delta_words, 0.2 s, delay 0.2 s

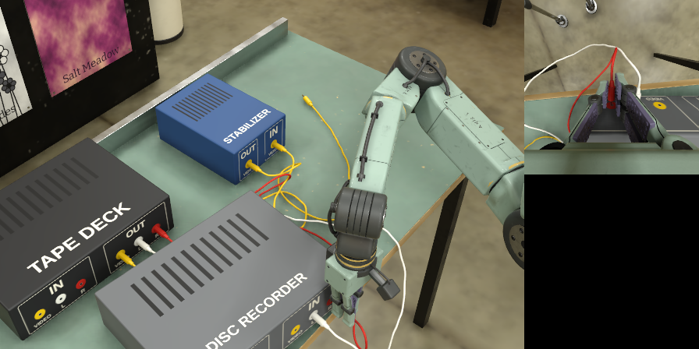R 138 988 677, 0 100 0, -73 0 -68, 10. Base. Camera 1038, -1 70 72, 100 1 0

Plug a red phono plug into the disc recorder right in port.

R left 11 away 13 tipaway 0 close 10 B500500500
